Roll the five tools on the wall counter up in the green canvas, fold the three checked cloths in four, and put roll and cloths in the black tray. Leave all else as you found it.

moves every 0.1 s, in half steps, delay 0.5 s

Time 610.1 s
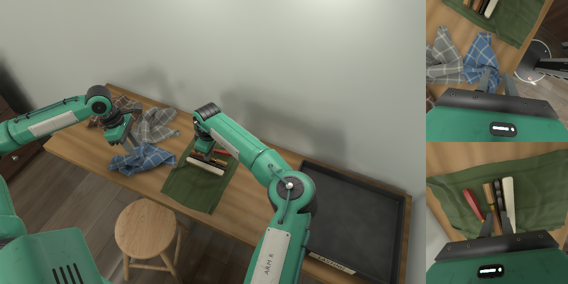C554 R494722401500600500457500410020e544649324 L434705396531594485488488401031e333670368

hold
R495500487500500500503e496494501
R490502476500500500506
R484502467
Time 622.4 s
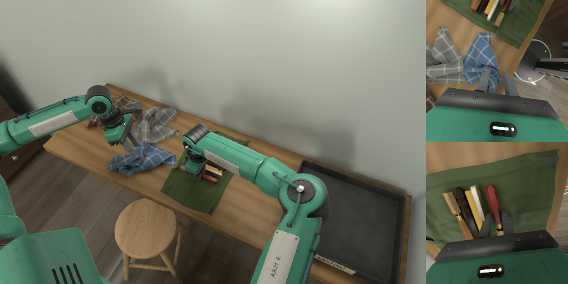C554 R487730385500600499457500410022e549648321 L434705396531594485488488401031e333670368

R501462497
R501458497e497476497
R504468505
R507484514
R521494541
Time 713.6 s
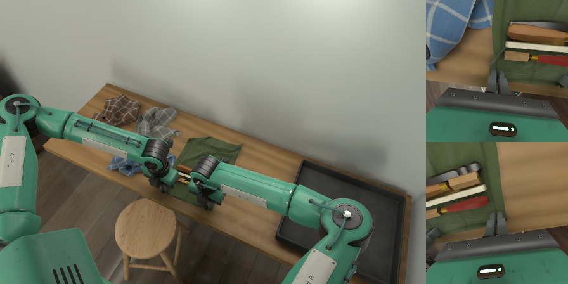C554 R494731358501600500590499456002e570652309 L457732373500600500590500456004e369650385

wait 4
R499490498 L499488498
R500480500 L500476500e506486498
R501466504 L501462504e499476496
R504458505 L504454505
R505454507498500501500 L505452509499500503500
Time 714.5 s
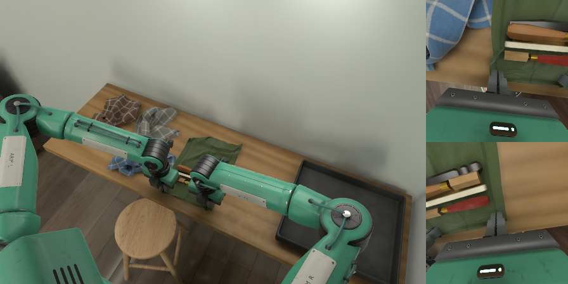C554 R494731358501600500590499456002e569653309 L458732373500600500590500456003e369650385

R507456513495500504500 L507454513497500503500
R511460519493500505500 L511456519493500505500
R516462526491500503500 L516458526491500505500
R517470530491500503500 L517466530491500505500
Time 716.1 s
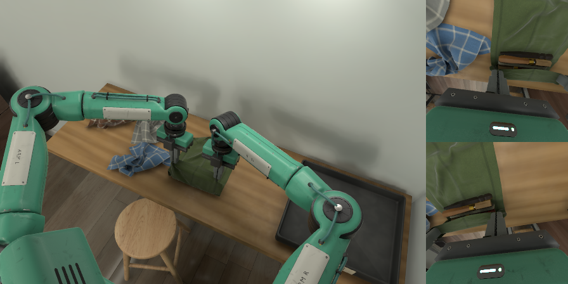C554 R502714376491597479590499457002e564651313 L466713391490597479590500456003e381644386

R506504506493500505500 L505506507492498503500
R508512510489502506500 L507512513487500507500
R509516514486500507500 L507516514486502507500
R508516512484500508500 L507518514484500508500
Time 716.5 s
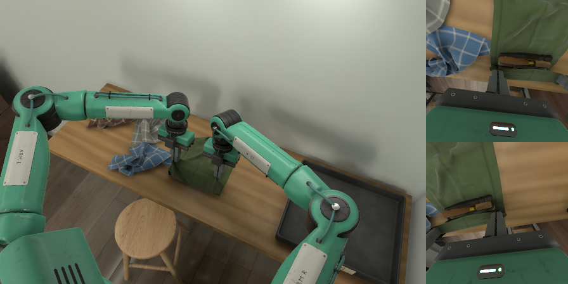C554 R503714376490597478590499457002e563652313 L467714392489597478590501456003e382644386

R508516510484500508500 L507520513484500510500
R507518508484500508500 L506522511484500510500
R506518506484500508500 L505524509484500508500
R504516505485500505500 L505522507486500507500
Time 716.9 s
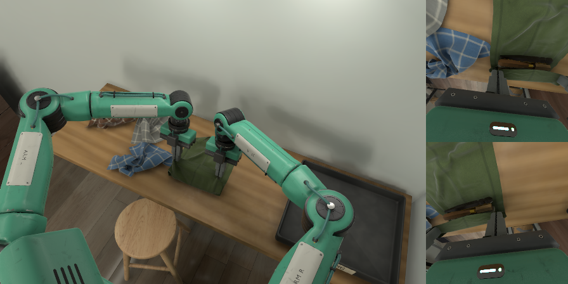C554 R504716378487595472590499456002e562654315 L468716394486595472590500456003e385646387

R503516503487500505500 L501518504489500506500
R503512501491500503500 L501512502491500505500
R504508499495500504500 L500510500495500504500
R504502499496500501500 L502504499
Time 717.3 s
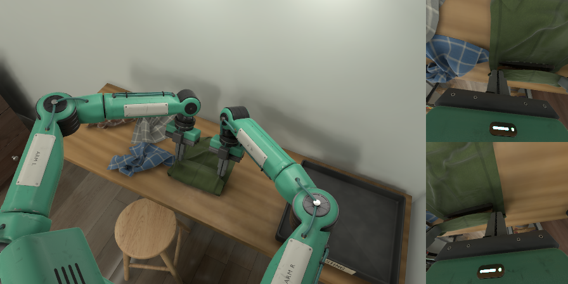C554 R505720381481590461590500456002e557660318 L469720397481590460590500456003e392651388

hold
L499498498500500500500
hold
R501498496502500499510 L499498498500500500510
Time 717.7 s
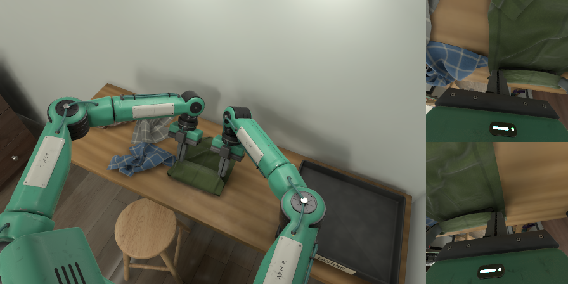C554 R506723383478585453590499456002e552664321 L470724399477585453590500457003e398656388

R501498496502500499506 L499498498500500500505
R501498497500500500508 L499498498501500502507
L499498498
L499498498500500500500
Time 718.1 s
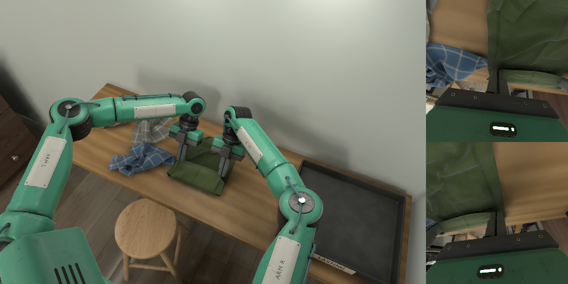C554 R506724383478585452590499456002e551665322 L470725399477585453590500457003e399657388

R501498496
R501498496500500500506 L499496496500500500506
hold
R501498497 L499498498
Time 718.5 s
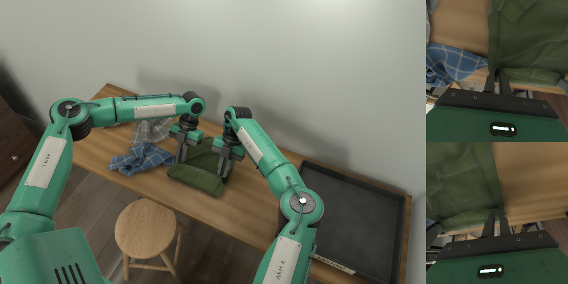C554 R506724383478585452590499456012e551665322 L470725399476585453590501457012e399657388

hold
hold
hold
R503488501503504497500e496488501 L503488501503506497500e508492499
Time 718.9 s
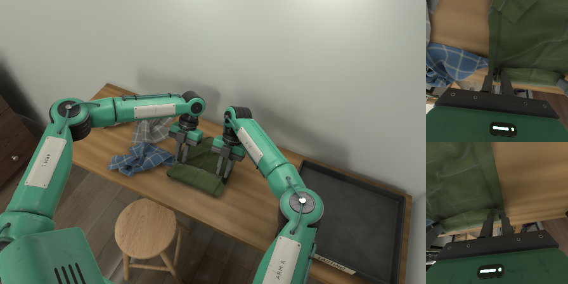C554 R506724383478585452590499456018e551665322 L469725399477585452590500457018e398657388

R506476504506510492500 L505476507504510492500e508484499
R510466511506516487500 L505466515506516487500
R513464512507520485503 L507464519507520483503
R514470516508522487500 L507470519507524483500
R514484514509524488500 L506482517507528485500
R514492514507524491500 L505490515506530487500
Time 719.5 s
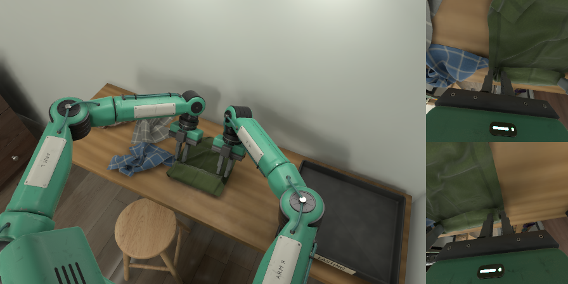C554 R506722384478586453589498455018e551664322 L470724399477586454589499454018e398656388

R514492514506524492500 L505492513504532488500
R514494514506524494500 L504492511504532488500
R514494514506524494503 L504494511504532488500
R513494512507524495500 L504494511504532488500e504496499
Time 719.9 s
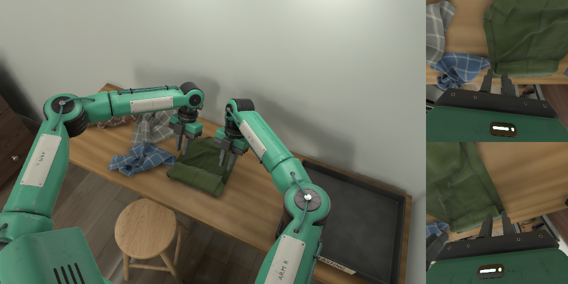C554 R509716387480590461581492442021e552658321 L471717404480590461580492441021e397652388

R513494512506524494504 L503494509504532488500e499494498
R515496514506524494500 L503494509504530488500e497498499
R514496514506524494500 L505496509504530488500e497502499
R515496512506524494500 L505496509504532488500
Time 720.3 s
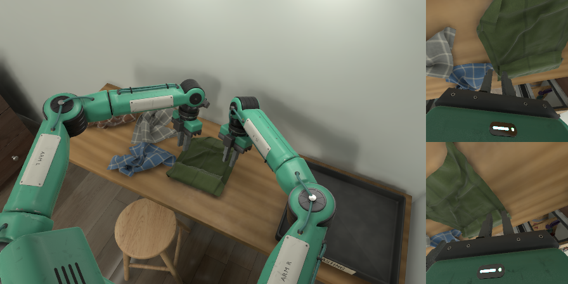C554 R512715390479593468569491428021e554656320 L472716407481593468564487424021e397652388

R515496512506524494503 L505496509504532488503
R513496512507524495500 L505496509504530488500
R514498514507524495500 L503496509504530488500
R513498512506524494500 L503496509504532488500
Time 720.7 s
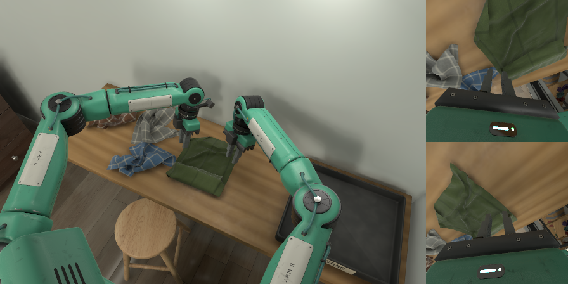C554 R515715394479595476555491417025e556654318 L473715410483595475544485411021e396651388

R511498513506524494500 L505498509504532486500
R509498514506524494500 L507498508504530486500
R510498516506524494503e493492505 L507498508504530488500e500500500
R510498516505522496500 L506498511506532492500
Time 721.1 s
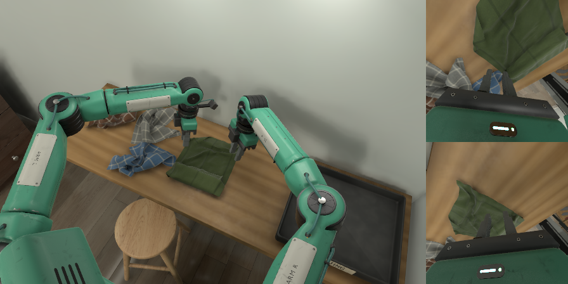C554 R517714397479596484539493408028e558653317 L474715412486597482521484403024e395651388

R507498514504522501500 L506498511504534494500
R507500513503522503500 L508500510502534495500
R507500514503520503500 L508502510503532497500
R507502514503520503500 L508502510505532496500
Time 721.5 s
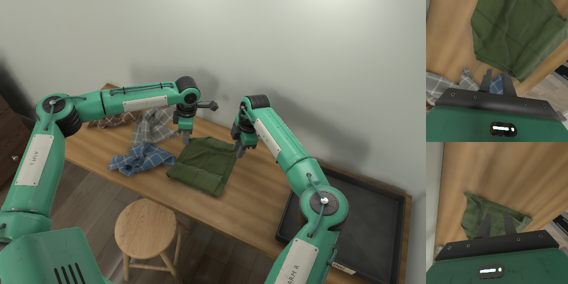C554 R520714401482598492519496402031e559651316 L475715415493599487493486401024e392652388

R505502515503522503500 L508502510505534496500
R507502513503522503500 L506504511505534496500
R507502514503522503500 L508506510505534496500
R507504514503520503500 L508506510502532495500e508504499
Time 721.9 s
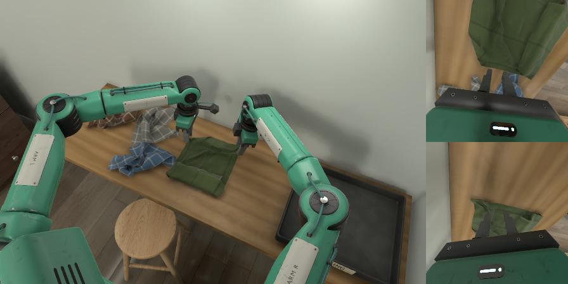C554 R521714404480598497505498400031e559651316 L476715417494599490472489405024e393652388

R505504515503520503503 L510506509502532495503
R507504514503522503500 L508506510505534496500
R507504513503522503500 L510506509505534496500
R507506513503520503500 L510506509503530497500
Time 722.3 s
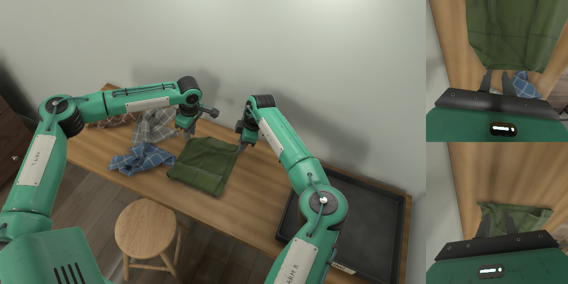C554 R523715408478598502490500401031e559652316 L478717420495600495449493414024e394654388

R505506509503516501500 L507506508503524497500
R505504507503512501500 L505504507503520497500
R501500504503508501500 L503502503501514497500
hold
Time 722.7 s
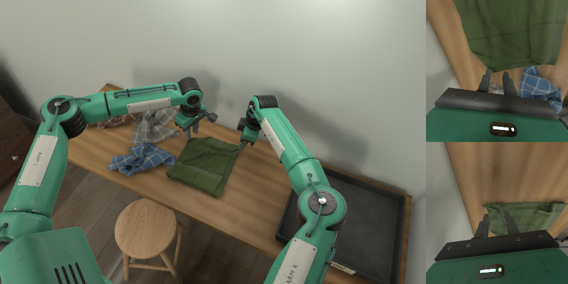C554 R524717412476597507474501403034e559653317 L480718423497600498429497429027e395654388

R499498498500502500500 L501498497502502499500
hold
hold
R496508499 L502506499500498500500
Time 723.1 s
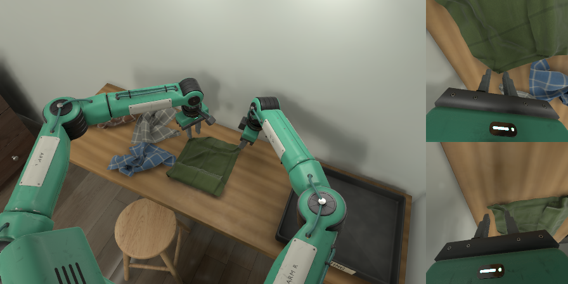C554 R525718414476596512463502407034e559655317 L481720425499600500418500443027e395656388

R491520503500500500497 L507516502
R485532505 L512526504500498500500
R484536508 L514530504500496500500e530514500
R487536505e476520515 L511530500500496500500
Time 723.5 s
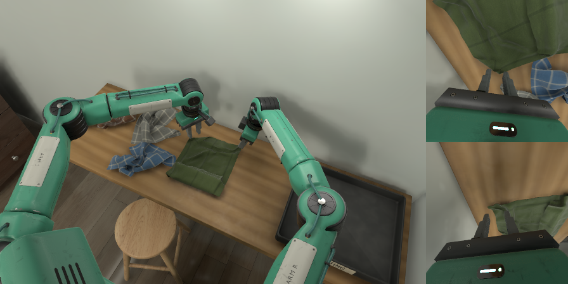C554 R525718415476596512462502407034e559655317 L481720425500600501417500444027e395656388

R492528501e482518510 L506524500500496500500
R497520499e489518506 L504520499
R499520496e491522505 L501518497
R501516496500500500497e492516507 L501514497
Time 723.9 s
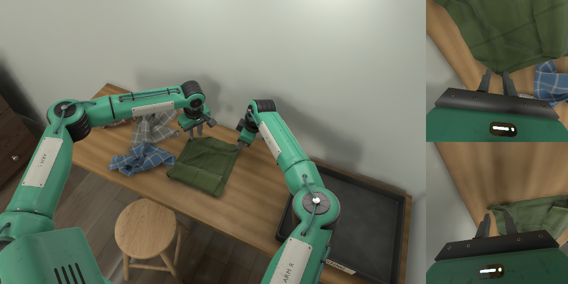C554 R523723416476596512462502407031e557657318 L483724426500600500418500443027e397658388

R501512496500500500509e492512507 L499510498
L499504498502500499497
R499506498 L499502498500500500496
hold
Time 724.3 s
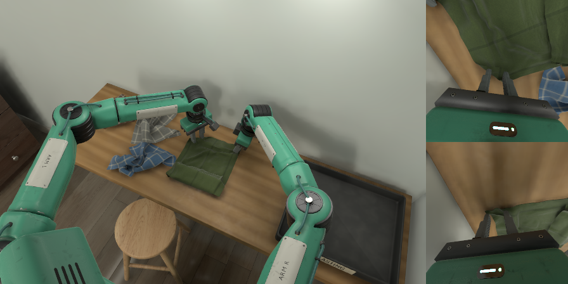C554 R521729417476596512462502407031e555660320 L484730426500600500419500441027e400660388

L501498497500500500503
hold
hold
hold
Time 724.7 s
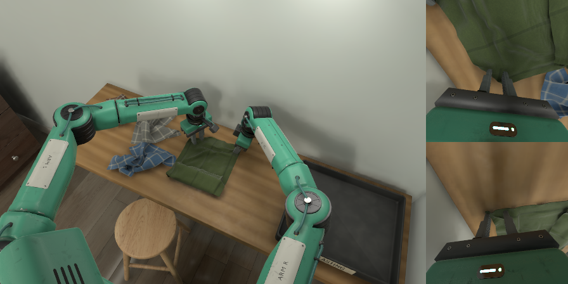C554 R521731417476596512462502407030e554661320 L484732426500600501419500441023e400661388

hold
R501508496502500499495 L499500498500500500495
R498508494
R499508492502500499495 L501498497500500500496
R497508491 L502498499
R497508492500500500495 L502498499500500500495
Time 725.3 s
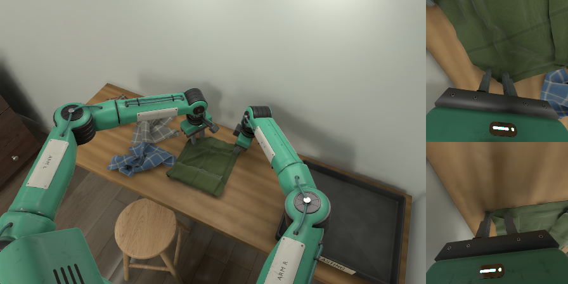C554 R521731417476596511462501407030e554661320 L484732426500600500419500441026e400661388

R497508492
R497508492500500500495 L499498498500500500497
R499508490
R499506490500498500497 L499498498500500500497
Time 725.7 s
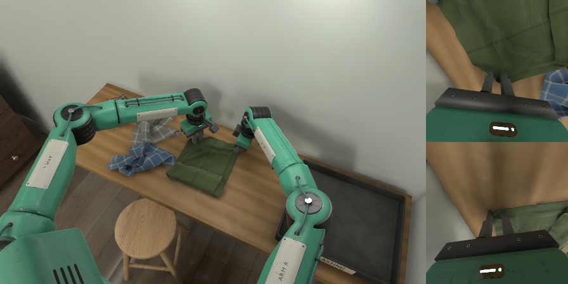C554 R521731416476596512462502407020e555661320 L484732426500600500419500441017e400662388

R497508491
R497508491500500500497
R497506491
hold
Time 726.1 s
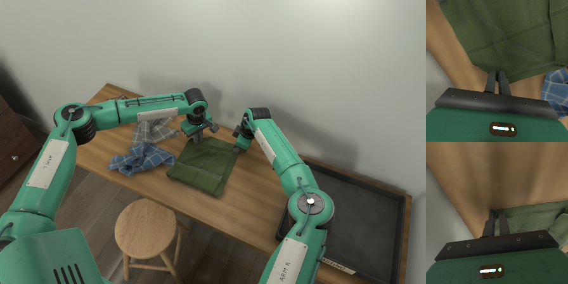C554 R521731415476596512462502407010e556661319 L484732426500600500419500441008e400662388

hold
hold
R500508494498500501504 L499494498
hold
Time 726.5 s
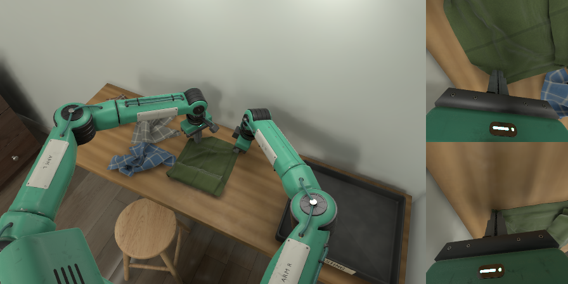C554 R520731414476596512463502407003e557660318 L484732426500600500419500441001e400662388

L501494497
L501494497
L501492497
hold
hold
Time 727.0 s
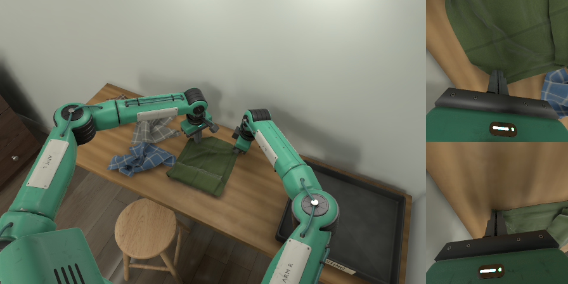C554 R520731414475596512462502407003e558660318 L484732426500600500419500441001e400661388

hold
L500498500500500500509
hold
hold
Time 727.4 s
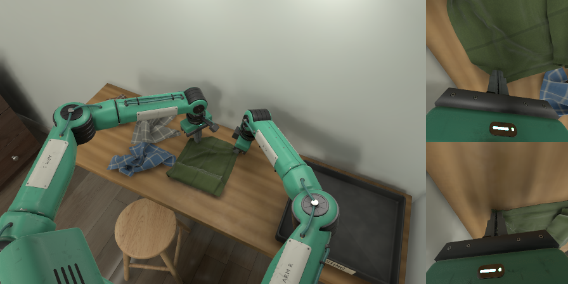C554 R520731414475596512462502407003e558660318 L484731426500600500419500441001e400661388

hold
L499498496500500500516
hold
hold
hold
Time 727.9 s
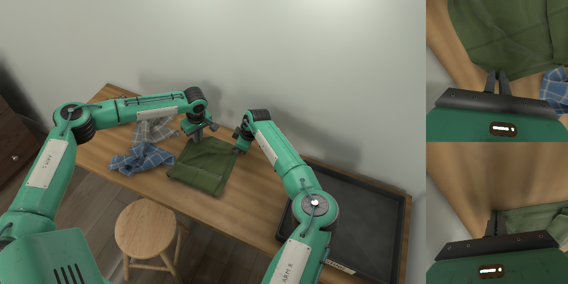C554 R520731414475596512462502407003e558660318 L484731426500600500419500441010e400661388

L499500498
L499502498
L499504498
L502506499
hold
L501504497
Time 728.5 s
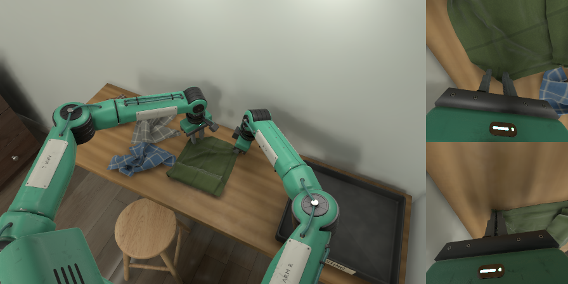C554 R520731414475596512462502407003e558660318 L484731426500600500419500441026e400661388

hold
hold
hold
hold
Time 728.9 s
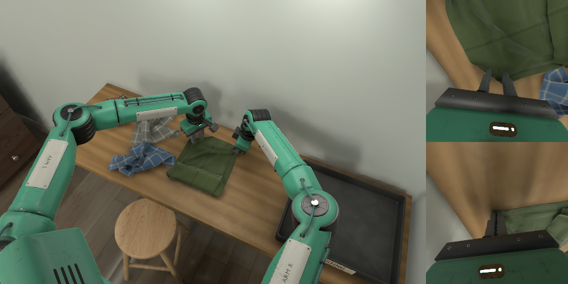C554 R520731414475596512462502407003e558660318 L484732426500600500419500441026e400662388

hold
L499500498
L499502498
hold
hold
L499502498501500502496
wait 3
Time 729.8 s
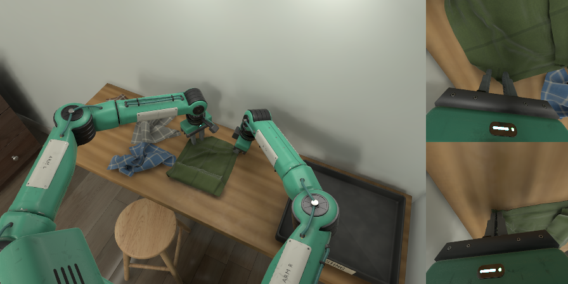C554 R520731414475596512462502407003e558660318 L484732426500600500419500441026e400662388

L501502497500500500495
hold
hold
hold
L499502498500500500496
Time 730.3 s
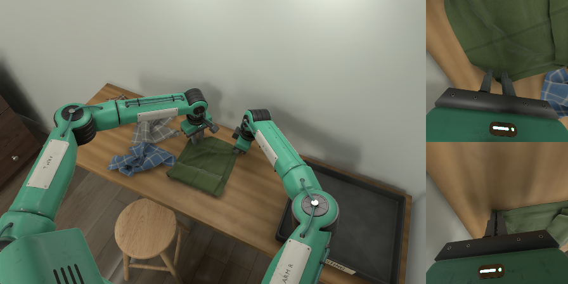C554 R520731414475596512462502407003e558660318 L484732426499600500419499441022e400662388

hold
hold
hold
L499502498500500500496
hold
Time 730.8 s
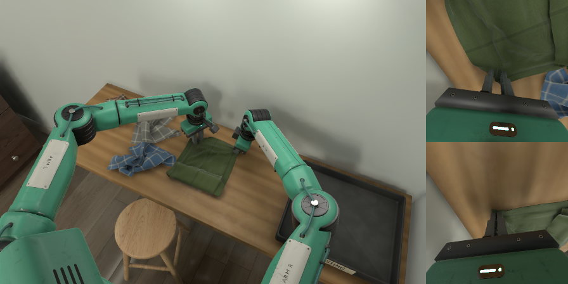C554 R520731414475596512462502407003e558660318 L484732426499600500419499441017e400662388

hold
hold
L501502497500500500497
hold
L499502498500500500504
